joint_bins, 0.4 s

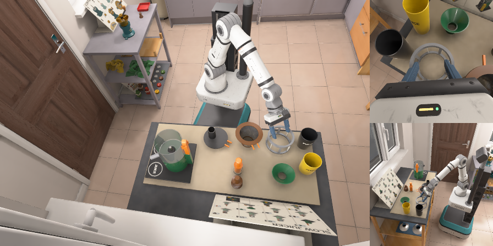R joints -55 15 110 -12 21 17, 415 473 111, 38 41 -82, 74 -68 0, 66. Torso joints 331. Camera 1062 407 1153, -44 -34 -83, -39 91 -16

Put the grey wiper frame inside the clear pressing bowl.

129 138 127 123 119 133 206 128
